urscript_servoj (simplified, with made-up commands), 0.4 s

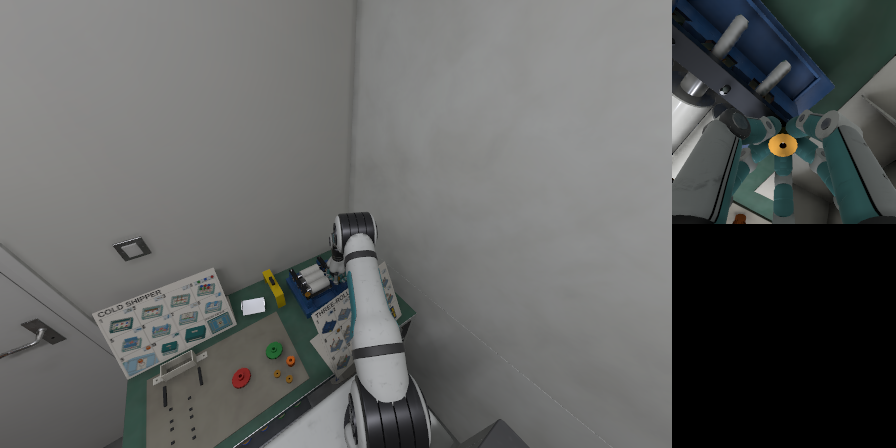R joints 26 61 78 0 40 163, 620 -275 142, 0 0 -100, -99 16 0, 20, tips 0 -18 146, 16 -5 146, 10 14 146, -11 14 146, -17 -6 146. Torso joints 872. Base. Camera 17 137 1033, 67 -44 -60, -55 -83 0
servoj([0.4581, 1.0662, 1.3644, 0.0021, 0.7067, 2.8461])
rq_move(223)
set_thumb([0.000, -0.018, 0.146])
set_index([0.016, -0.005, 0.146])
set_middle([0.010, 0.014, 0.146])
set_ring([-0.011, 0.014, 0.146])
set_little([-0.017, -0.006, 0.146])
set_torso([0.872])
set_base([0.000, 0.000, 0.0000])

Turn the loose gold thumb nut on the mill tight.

servoj([0.4576, 1.0662, 1.3620, 0.0014, 0.7102, 2.9258])
rq_move(215)
set_thumb([0.000, -0.021, 0.146])
set_index([0.019, -0.006, 0.146])
set_middle([0.012, 0.016, 0.145])
set_ring([-0.013, 0.017, 0.146])
set_little([-0.020, -0.008, 0.145])
set_base([0.000, 0.000, -0.0001])
